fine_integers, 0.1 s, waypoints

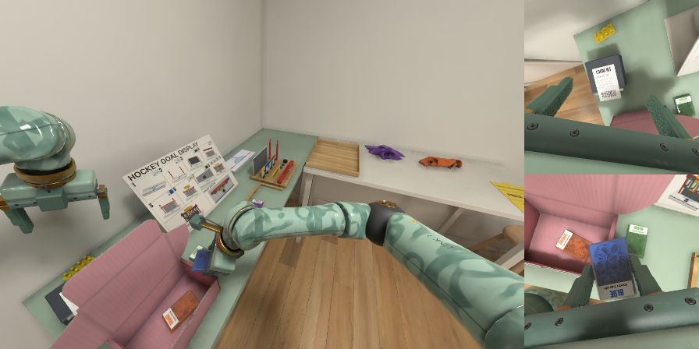R 447 48 133, 28 47 -84, 95 -25 18, 53. L 523 328 280, 9 30 -95, 33 -91 -26, 109. Base. Camera 158 -21 578, 81 -20 -55, -24 -97 0
44685,4805,13261,-21992,-17914,-7905,5336,52341,32833,28018,-28098,-4609,-2009,10879,0,0,0

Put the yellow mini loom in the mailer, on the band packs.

40774,10644,13679,-24434,-15200,-6920,4989,55364,38381,22322,-28184,-6302,-2591,10879,-70,-39,-6
